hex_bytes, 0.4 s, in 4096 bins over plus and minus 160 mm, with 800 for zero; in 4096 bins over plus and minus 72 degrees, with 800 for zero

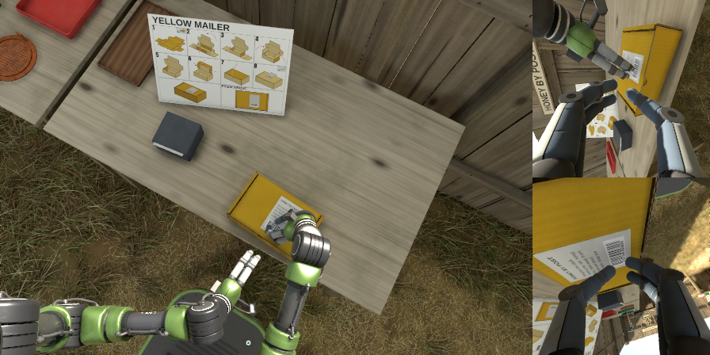R 32 1217 192, -51 85 13, -55 -21 -81, 14, tips 0 -16 146, 12 14 146, -12 14 147. L -34 1152 92, 50 41 77, -22 91 -34, 12, tips 0 15 145, 12 -14 147, -12 -14 147. Base. Camera 2179, 0 96 27, 100 0 0

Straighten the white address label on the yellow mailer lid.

8008077FD800800800E648008117F28008008008008008008028007F9800800800E80800800800800800800800800800800800800
